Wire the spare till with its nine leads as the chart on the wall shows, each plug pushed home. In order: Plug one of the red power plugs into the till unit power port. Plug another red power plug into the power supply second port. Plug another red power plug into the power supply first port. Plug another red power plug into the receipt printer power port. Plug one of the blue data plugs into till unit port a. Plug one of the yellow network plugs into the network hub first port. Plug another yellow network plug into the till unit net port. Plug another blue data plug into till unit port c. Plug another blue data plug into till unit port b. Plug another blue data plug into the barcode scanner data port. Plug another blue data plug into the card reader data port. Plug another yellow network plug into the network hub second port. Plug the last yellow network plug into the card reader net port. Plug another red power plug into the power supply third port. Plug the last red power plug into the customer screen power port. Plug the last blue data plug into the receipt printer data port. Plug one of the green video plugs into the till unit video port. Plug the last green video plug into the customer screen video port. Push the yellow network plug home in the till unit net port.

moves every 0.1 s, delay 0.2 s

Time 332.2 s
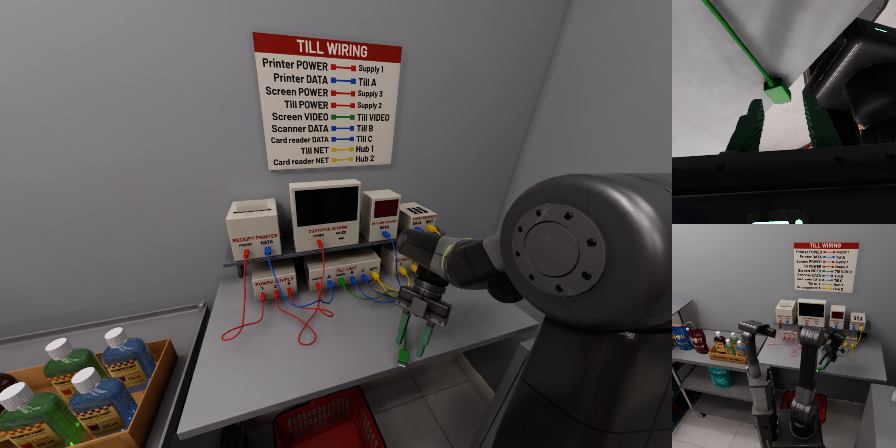C524 R540621339469586461578500437039e548519284 E560524

R497507498
hold
hold
R501499499501500500461
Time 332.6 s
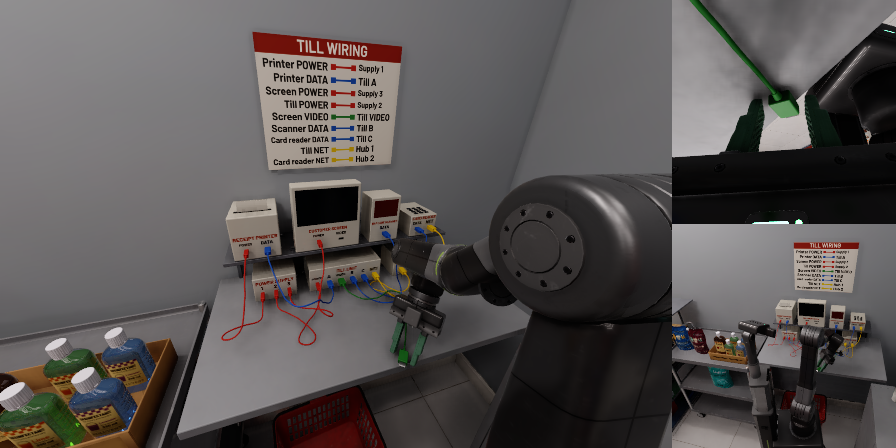C524 R538625338468586461578500437039e547520286 E560524

hold
hold
hold
hold
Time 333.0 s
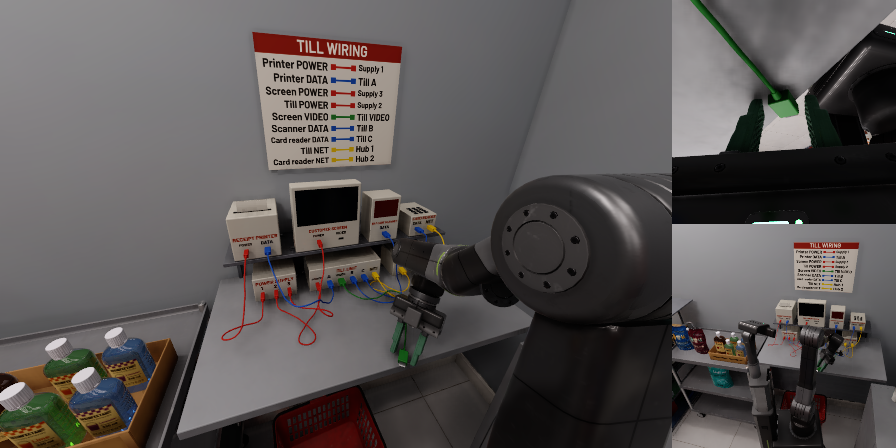C524 R538625338469587461578500437037e547520285 E560524

hold
R500498499500501500500
R499486502500505500500
R497471505500510500500
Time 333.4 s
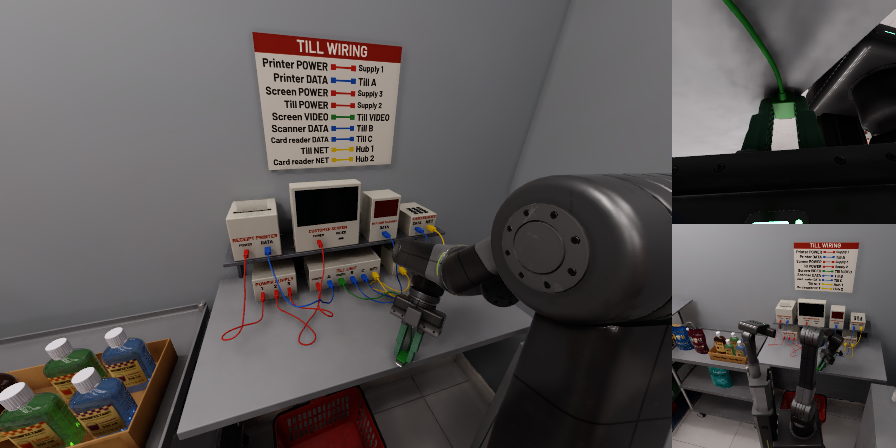C524 R538624338468587461577500437020e548520285 E560524

R495462508500518500500
R492459511500525500500
R491460514500528500500
R491463515500529501500
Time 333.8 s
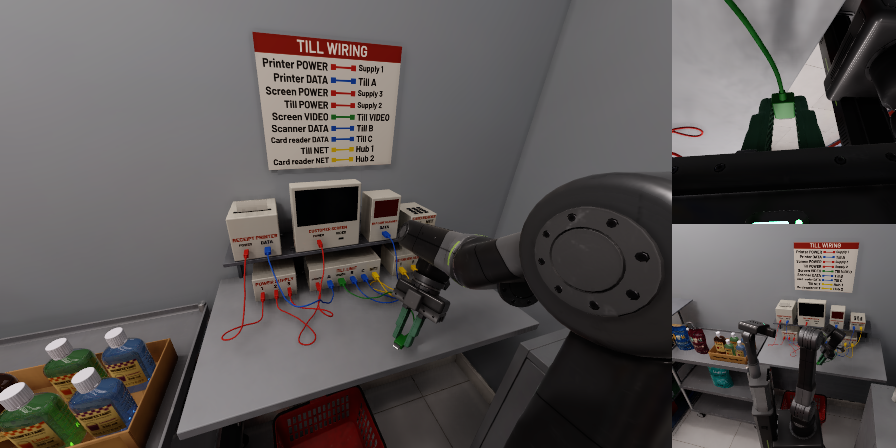C524 R536609342460587471558500419020e549517275 E560524

R490467515500529501500
R489471517500529500500
R487476520500529500500
R487481522500529501500
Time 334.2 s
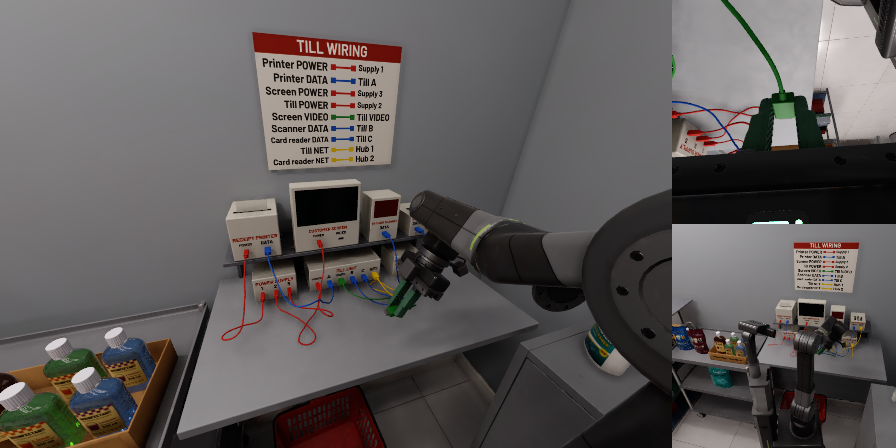C524 R532596348452587489523500403020e549516268 E560524

R486485524501529501500
R485488526501529500500
R485490527500529500500
R484492527500529500500
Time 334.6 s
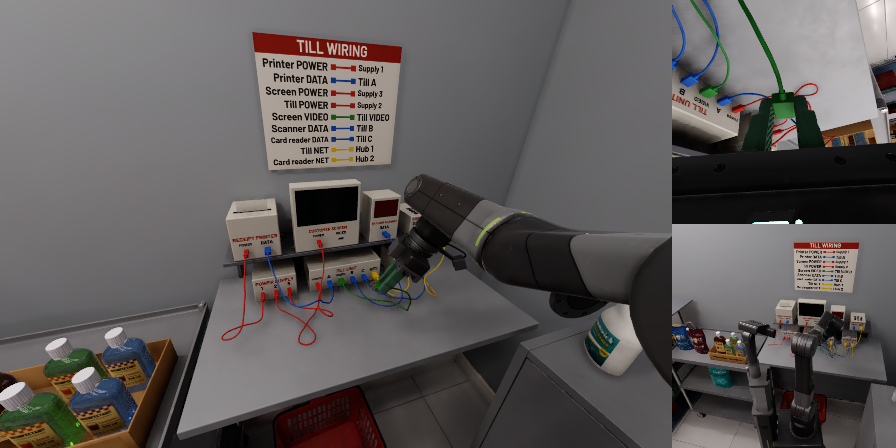C524 R524588360452587513473500404020e549516261 E560524

R484493528501529500500
R484493529501530500500
R483494531501530500500
R481494533501529500500
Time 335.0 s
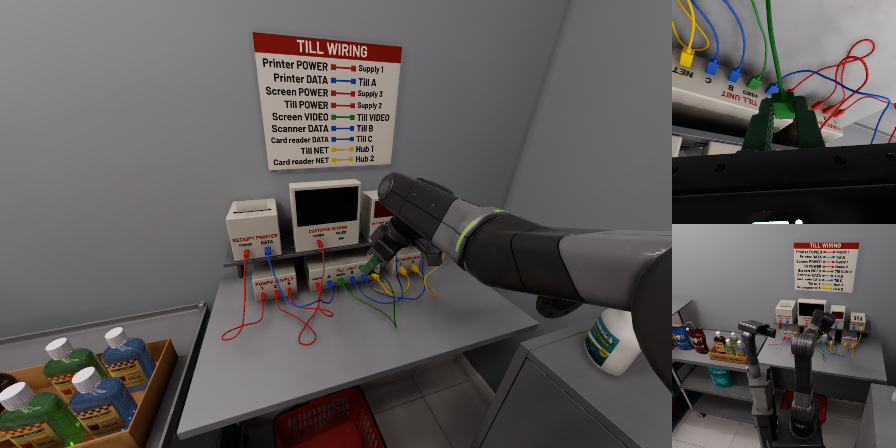C524 R517584373463587533434500425020e548516262 E560524

R480493535500528500500
R481492535500526500500
R484494530501520501500
R488495523501514501500
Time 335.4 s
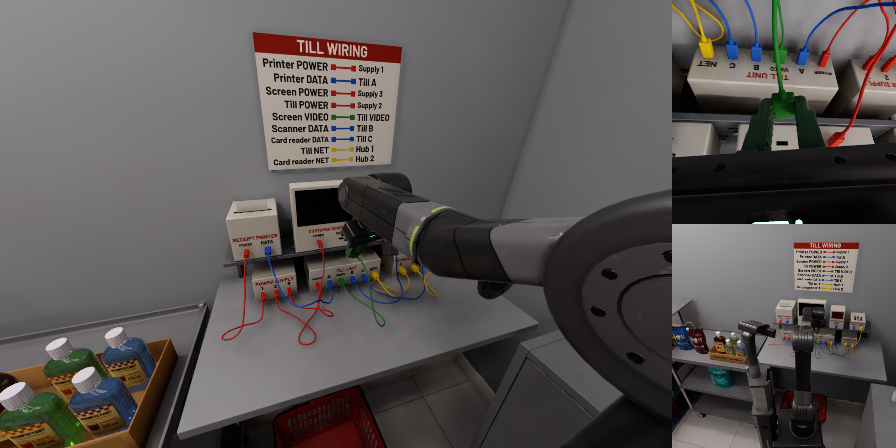C524 R509582386478587544411500455020e544517269 E560524

R494496512501507500500
hold
hold
hold
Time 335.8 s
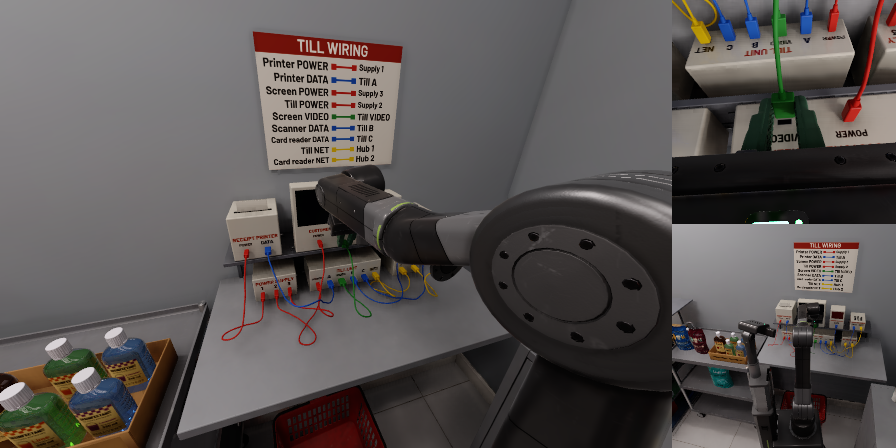C524 R505580394486586548404500472020e539518278 E560524

hold
hold
R502500500
hold
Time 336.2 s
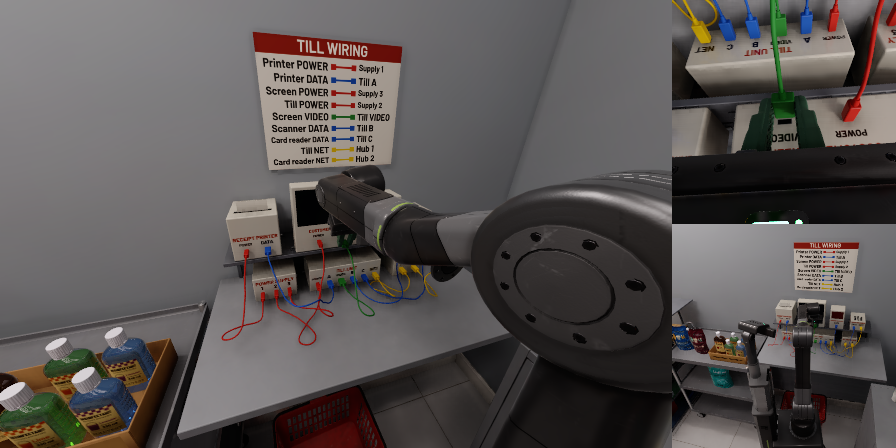C524 R505580394486586548404500471020e539518278 E560524

hold
hold
hold
R500499502
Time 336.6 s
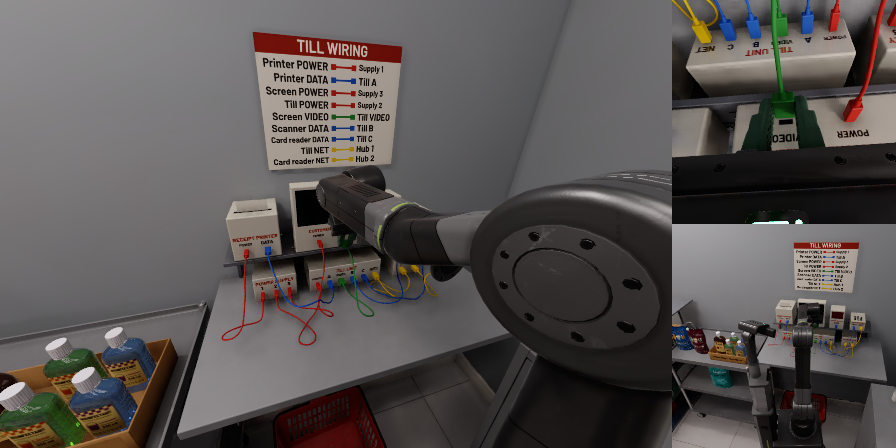C524 R505580395486586548404500471020e539518278 E560524

R500498504
R500499506
R499500507
R498500507
